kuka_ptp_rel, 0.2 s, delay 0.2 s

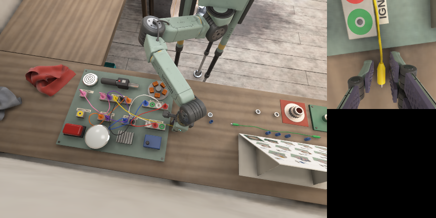R joints 61 107 -90 97 -78 94 136, 730 -130 23, -3 -14 -99, -99 17 0, 23. Torso joints 566. Base. Camera 932 -192 772, -35 -1 -94, -12 99 4

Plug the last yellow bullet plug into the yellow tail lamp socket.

GRIP(8.7)
